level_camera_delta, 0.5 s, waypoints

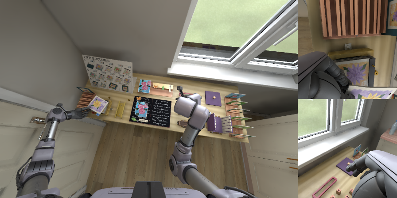R 234 571 237, -8 90 42, 98 0 17, 96, tips 15 -12 123, 26 105 124, 5 106 125, -16 106 122, -40 102 103. L -482 780 232, 85 22 48, 28 -96 -5, 0, tips 15 -40 124, 21 -52 125, 5 -52 124, -12 -42 56, -28 -39 51. Base. Camera 1722, 0 93 37, 100 0 0

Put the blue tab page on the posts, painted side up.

L489534497494468472500t503481492i499511495m500508496r500500501l500500501 B500500500
